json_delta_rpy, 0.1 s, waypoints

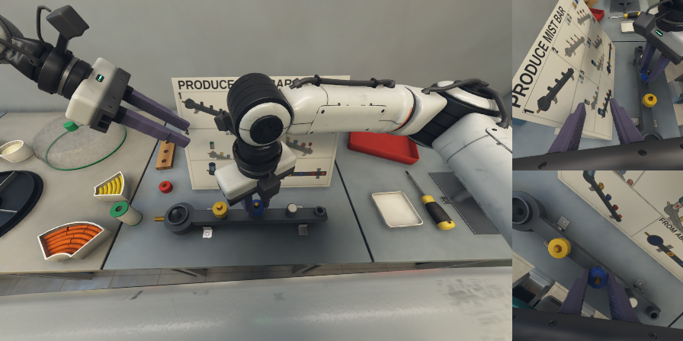R 309 -14 100, 0 0 -100, 48 -88 0, 33. L 447 147 212, 13 -65 -75, -98 -19 0, 46. Base. Head -3 54. Camera 143 -4 474, 59 -3 -81, -5 -100 0

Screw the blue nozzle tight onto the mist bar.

{"right": {"position": {"x": -0.3, "y": 0.2, "z": -0.1}, "rotation": {"roll": 0.0, "pitch": 0.2, "yaw": -39.8}, "grip": 0.22}, "left": {"position": {"x": 0.2, "y": -0.1, "z": -0.2}, "rotation": {"roll": 0.1, "pitch": -0.1, "yaw": -0.2}}, "base": {"forward": 0.1, "left": 0.0, "turn_left": 0.0}, "head": {"pan": 0.1, "tilt": -0.2}}
